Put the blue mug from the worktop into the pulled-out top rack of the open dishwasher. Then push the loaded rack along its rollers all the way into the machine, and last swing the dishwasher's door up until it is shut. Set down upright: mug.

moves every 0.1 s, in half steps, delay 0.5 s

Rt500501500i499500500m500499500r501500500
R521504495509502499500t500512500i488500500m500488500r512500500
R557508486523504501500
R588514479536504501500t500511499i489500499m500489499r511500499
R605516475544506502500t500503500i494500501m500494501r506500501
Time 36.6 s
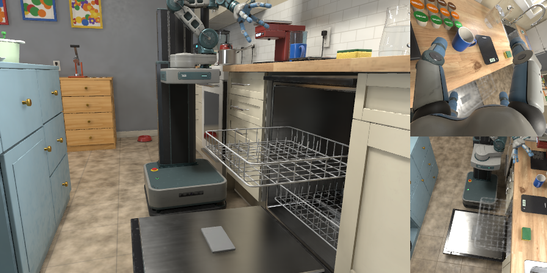C512 R569437638565555447439497421160t500407658i593500658m500593658r407500658e458405677

R607516473546506503500t500517502i475500503m500475503r525500503
R608518472544504502500t500507501i490500501m500490501r510500501
R599520472541502505500t500516500i477500500m500477500r523500500
R586520474538500506500t500492498i512500497m500512497r488500497
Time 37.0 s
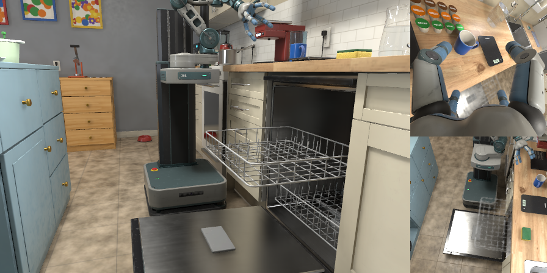C512 R577438636564561453437506423146t500418658i583500658m500583658r417500658e464402676

R574520475532500506500
R563518477528498505500
R543512485518498503500r493500499
hold
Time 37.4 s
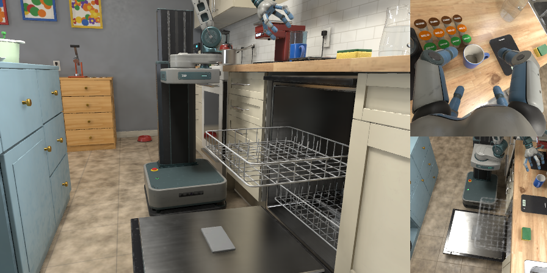C512 R599443631559575472433527431117t500430659i566500660m500566660r434500660e487391667

Rt500499500i501500500m500501500
R499498502501500498500
hold
Rt500502500i498500500m500498500r501500500
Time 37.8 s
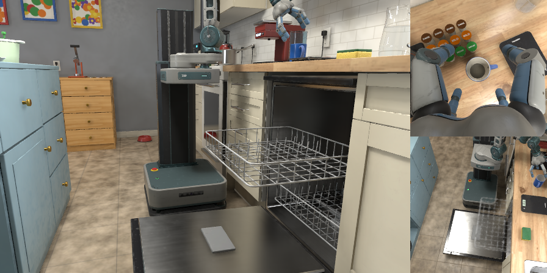C512 R614447626555583489430538439135t500423657i577500658m500577658r423500658e508387655

R506516500t500513500i488500500m500488500r512500500
R517544500i488500500m500488500
R522564500t500513500i488500500m500488500r512500500
R517570500501500498500t500513500i488500500m500488500r512500500
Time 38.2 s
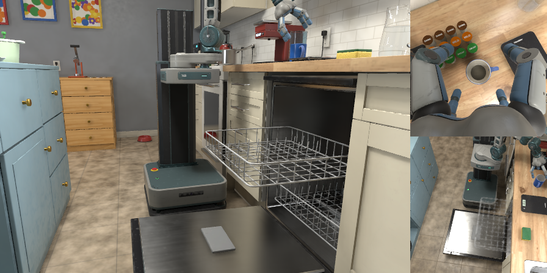C512 R615448626555583491431539440138t500422657i579500657m500579657r422500658e511387653

R510566502t500512500i488500500m500488500r512500500
R504560501t500512500i488500500m500488500r512500500
R500552500t500512500i488500500m500488500r512500500
R500542500t500512500i488500500m500501500r512500500
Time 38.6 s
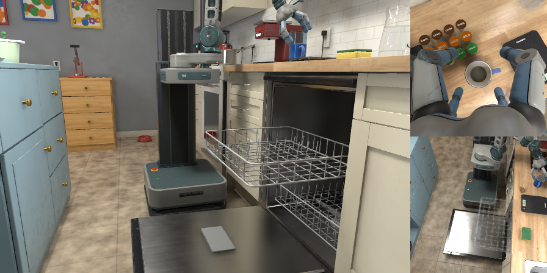C512 R617454626555583491431539440116t500433657i569500657m500569657r431500658e513387653

R500528500t500510500i488500500r499500500
Rt500501500i499500500m500496500r502500500
Rt500504499i490500498m500482498r511500498
Rt500510497i482501495m500473495r523501495
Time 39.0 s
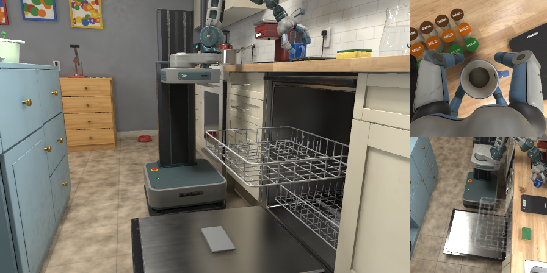C512 R620468626555583491431540440089t500448657i555500657m500556657r445500658e518387651

R498502499t500514495i476501493m500471493r526501493
Rt500513496i479501495r526501494
Ri482501495m500473494r526501493
Ri482501496m499474494r525501494
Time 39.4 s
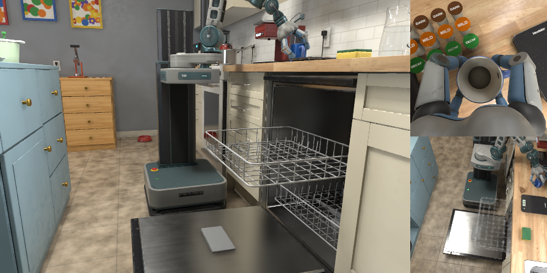C512 R620472626556583491431540440082t500455658i549500658m500556658r447500658e521388650

Ri482502496m499474494r525502494
Ri482502496m499474494r525502494
Ri482502496m499474494r525502494
R493480495i483502495m499474494r525502494
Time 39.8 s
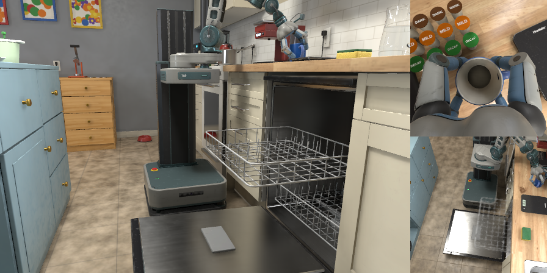C512 R619472626555583491431540440078t500457656i545500656m500554657r449500657e521388650

R482448491500498500500i483503495m498474494r525503494
R458436475500492500500t500510498i484503496m498473494r525503494
R430452455500484500500i485503496m498473494r525503494
R415478438500480500500i485503496m498473494r525503494
R408494434500478500500i484504496m497473494r525504494
R408500434500476500500i485504496m497473494r525504494
R409502432500476500500i485504496m497473494r525504494
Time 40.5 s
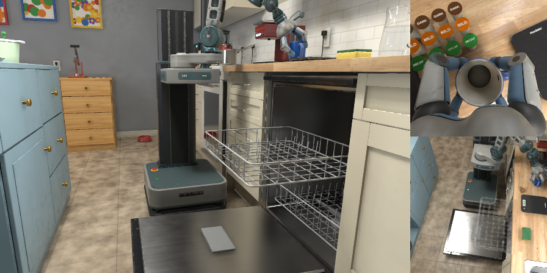C512 R618468626555583492431540440077t500458656i543500656m500554657r449500657e517387651

R409502432499476502500i485504496m497473494r525504494e475500466
R408502434501476503500t500509498i485504496m496473494r525504494
R408502434501476503500i485505497m496473494r525505494
R407506431500476500500i485505497m496473494r525505494
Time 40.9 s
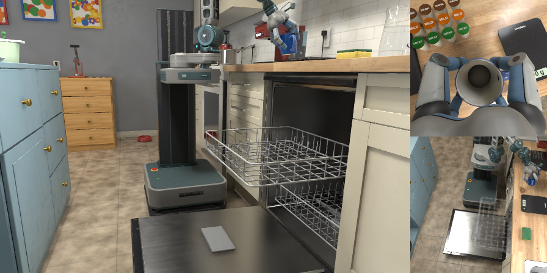C512 R601462615556583499440539431076t500459656i543500656m500554657r449500657e504387647

R411514433500476500500i486505497m496472494r525505494
R413526436501474503500i486505497m496472494r525505494
R418542440501478503500t500508498i486505496m496473494r525505494
R427558445499486502500i486505496m495473494r525505494
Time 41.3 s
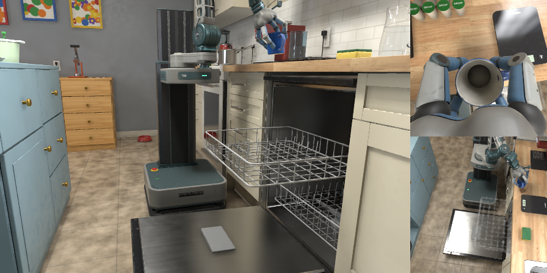C512 R582463601555583508453539421076t500459656i543500656m500554657r449500657e497387639

R438574456499498502500i486505496m495473494r525505494
R450588468499510502500i487506497m495473494r525506494
R464598477499516502500i487506497m495473494r525506494
R474602483499516502500i487506497m495473494r525506494
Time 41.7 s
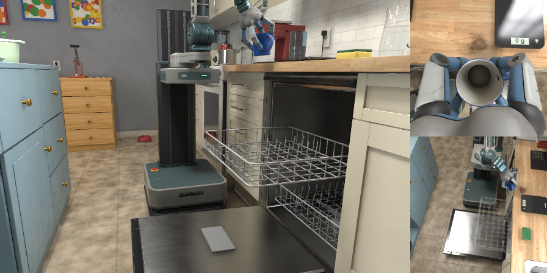C512 R563466587552584518468539414076t500459656i543500657m500554657r449500657e493386626

R481606488499516504500i487506497m495473494r525506494
R487606490499516504500t499507498i487506497m495473494r525506494
R488606493499514502500i488506497m494473494r525506493
R488606493499514502500i488506497m494473494r525506494
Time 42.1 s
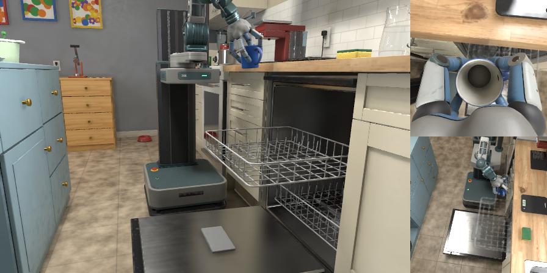C512 R550482577551584520470539413076t500459656i543500656m500554657r449500657e491387613

R486606492499516502500i488507497m494473494r525506494
R490606494499516502500i488507497m494473494r526507494
R492608493499514502500i488507497m494473493r526507493
R494608493499510502500i489507497m494473493r525507493
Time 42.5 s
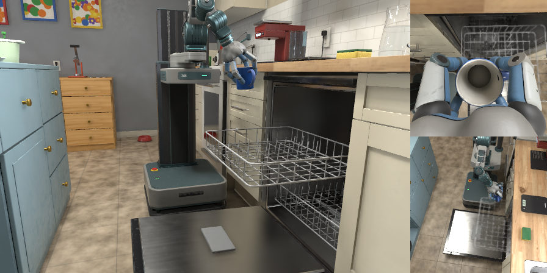C512 R545505574552584514460538417076t500458656i543500657m500554657r449500657e493392599

R495604496i489507497m494473493r525507493
R496600499t499506499i489507497m493474494r525507494
R498592499t499506499i489507497m493474494r525507494
R500580500t499506499i489508498m493474494r525507494
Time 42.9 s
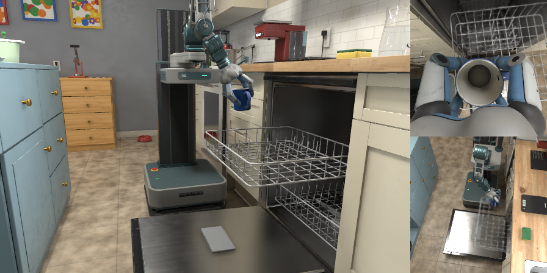C512 R543528572553585509451538422076t500458656i543500657m500554657r449500657e496405579

R500564500t499506499i489508498m493473494r525508494
R500550500t499506499i490508498m493473494r525508494
R500532500i490508497m493473493r525508493
Rt499506498i490508497m493474493r525508493
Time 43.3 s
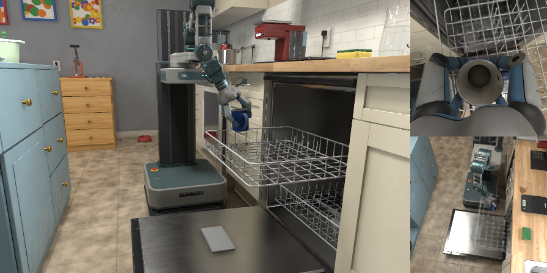C512 R542552571552585506448538424076t500458656i543500656m500554657r449500657e498427564

R500500500t499506498i490508497m493474493r525508493
Rt499506499i490508498m493474494r525508494
Rt499506499i490508498m493474494r525508494
R500500500497500501500t499506499i490508498m493474494r525508494
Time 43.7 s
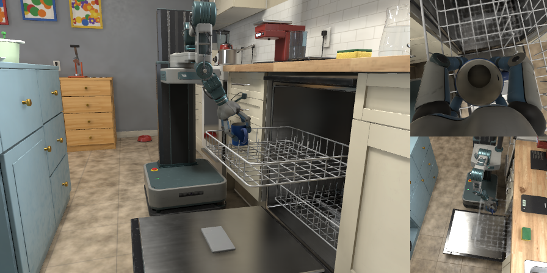C512 R542567571552585506448538424077t500458657i544500657m500554657r449500657e498442560

R500504500498500506500t499506499i490508498m493474494r525508494
R499506502497500507500t499506499i490508498m493474494r525508494
R500506500498500506500t499506499i490508498m493474494r525508494
R500508500499500504500i490508498m493474494r525508494
R500510500i490508498m493474494r525508494
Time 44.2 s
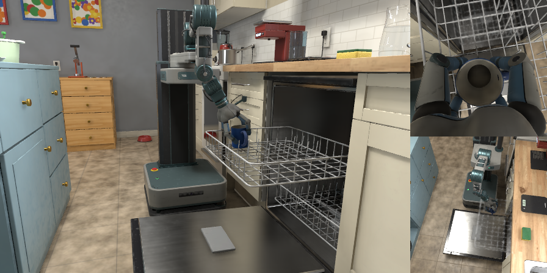C512 R542569571552585506447538424077t500458657i544500656m500554657r449500657e499444559

R500510500i490508498m493474494r525508494
R500508500i490508498m493474494r525508494
R500508500i490508498m493474494r525508494
R500498500t499506498i490508497m493474494r525508494
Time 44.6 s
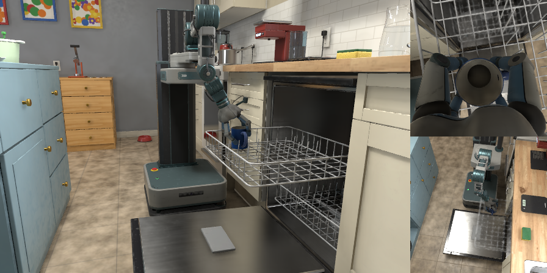C512 R542570571549587504446534423077t500458657i544500657m500554657r449500657e502444560

Rt499506498i489508497m493474494r525508494
Ri490508498m493474494r525508494
Rt499506499i490508498m493474494r525508494
Rt499506499i490508498m493474494r525508494
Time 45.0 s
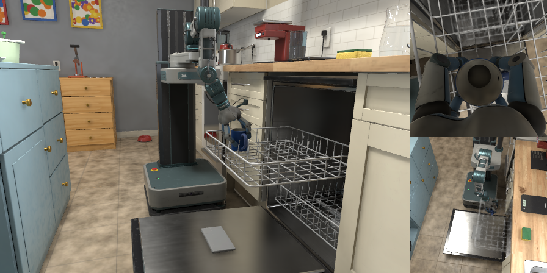C512 R542572571548587504446534423077t500458657i544500657m500554657r449500657e502446560

Rt499506499i490508498m493474494r525508494
R499500502t499505499i491506498m494477495r521506495
Rt500502500i496503500m497491499r509503499
Rt500499500i501500500m500501500r499500500
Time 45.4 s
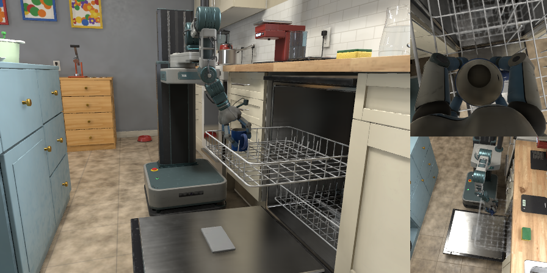C512 R542572571548588504446533423076t500458656i544500656m500554657r449500657e503446560

Rt500497500i503500500m500503500r497500500
Rt500495500i505500500m500504500r496500500
Rt500481500i516500500m500514500r486500500
Ri516500500
Rt500488500i512500500m500506500r494500500
Rm500497500r501500500
Rm500494500
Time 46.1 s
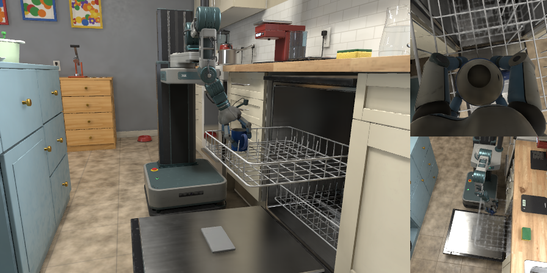C512 R542572571548588504446533423081t500456657i546500657m500557657r446500657e503446560

R500498500
R500480500
R498454499m500499500
R496434499
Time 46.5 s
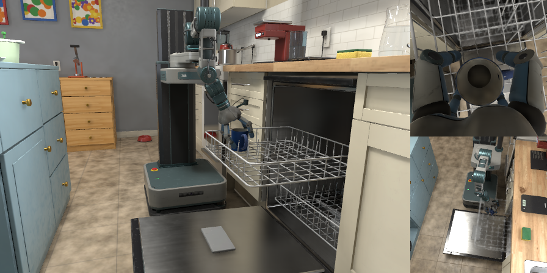C512 R542572571548588504446533423110t500439657i561500657m500567657r435500657e503446560

R495424496
R487428490
R476438484
R467450480
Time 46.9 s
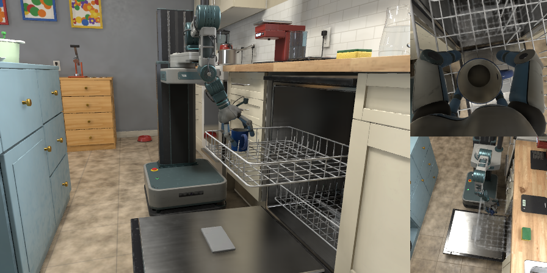C512 R542569571548588504446533423105t500439657i562500657m500562657r438500657e502444561

R467462480
R477478487
hold
R499500497
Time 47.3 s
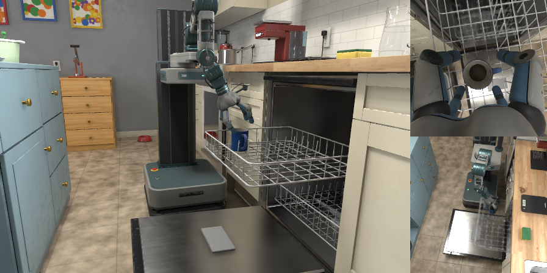C512 R540554570548588504446533423105t500439657i562500657m500562657r438500657e500429564

hold
hold
hold
Rt500489500i492500500m500491500r509500500
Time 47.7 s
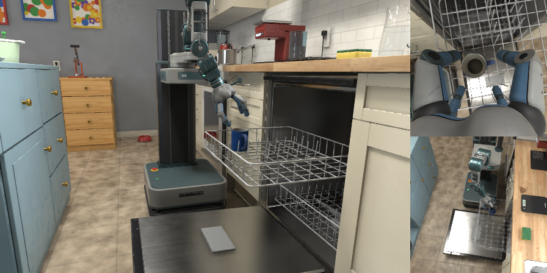C512 R534547567548588504446533423105t500439657i562500657m500562657r438500657e493421566

Ri497500502m500497502r503500502
Rt500483498i497500502m500497502r503500502
Rt500483497i497500502m500497502r503500502
Rt500484497i497500502
Rt500484495i497500501m500497501r503500501
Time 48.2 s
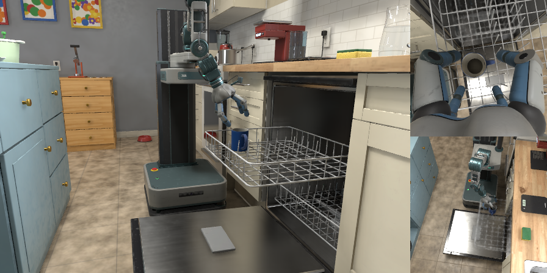C512 R534547566548588504446534423105t500438657i562500657m500562657r438500657e493421566

Rt500484494i496500501m500496501r504500501
Rt500486494i496500501m500496501r504500501
Rt500490496m500496501r504500501
Rt500493497i496500501m500496501r504500501
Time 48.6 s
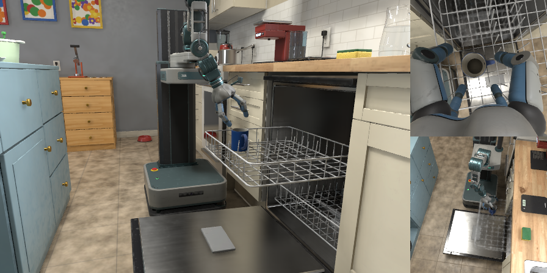C512 R534547566548588504446533423120t500417655i557500659m500557659r443500659e493421566

Rt500494498i496500501m500496501r504500501
Rt500494498i496500501m500496501r504500501
R494500498500502500500t500494498i496500501m500496501r504500501
R474502479501506498500t500494498i496500501m500495501r505500501
